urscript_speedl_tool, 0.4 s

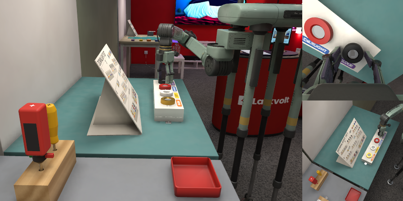R 78 332 1263, 0 100 0, -58 0 81, 67. Base. Camera 413, 1 34 94, 100 -3 0

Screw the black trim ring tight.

speedl(in_tool([0.001, 0.000, -0.001, 0.00, 0.00, -1.88]), a=5)
rq_move(112)
set_base([0.000, 0.000, 0.000])
